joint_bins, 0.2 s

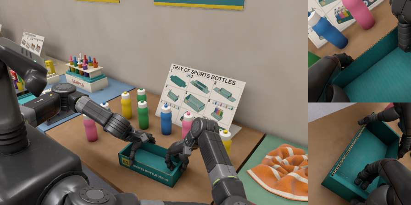R joints 67 41 -59 93 94 -82 -51, 473 -146 39, 1 -9 -100, -11 99 -9, 25, tips 15 34 123, 23 73 125, 6 73 124, -10 41 63, -21 40 57. L joints 90 22 -96 115 46 -89 98, 454 18 45, 0 0 -100, -100 -6 0, 96, tips 15 26 115, 20 -121 115, 4 -118 118, -12 -117 115, -28 -112 97. Torso joints 241. Base. Camera -103 -510 699, 68 56 -48, 61 -79 -4

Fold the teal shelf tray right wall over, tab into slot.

120 133 137 126 140 135 116 19 128 130 128 129 127 128 128 127 128 128 128 128 128 128 127 128 128 128 128 128 128 128 255 128 128 128 128 128 127 128 128 128 128 128 128 128 128 128 128 128 128 128
